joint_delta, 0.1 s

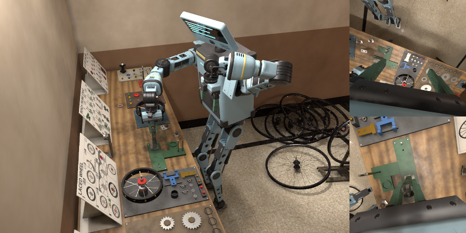R joints 98 -9 -99 53 -81 70 -20, 509 136 151, 4 23 -97, 99 -14 0, 24. L joints 16 126 18 117 133 -93 32, 284 373 431, 0 0 -100, 0 100 0, 110. Torso joints 512. Base. Camera 863 1386 1166, -30 -76 -58, -93 37 -1

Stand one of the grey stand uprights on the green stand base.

R496500498499498497499476
